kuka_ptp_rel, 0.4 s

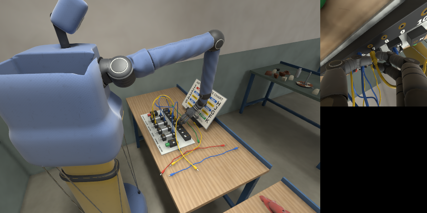R joints -51 113 -26 101 5 47 -42, 348 -606 934, -8 71 -70, -92 22 32, 4, tips 0 -16 159, 15 13 161, -15 8 160. Torso joints 923. Base. Camera -723 -418 1847, 82 -2 -57, -4 -100 -2

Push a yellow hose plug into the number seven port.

PTP_REL {A1 -0.81, A2 -0.78, A3 0.77, A4 -1.02, A5 0.15, A6 1.11, A7 -0.45}
GRIP(0.7)
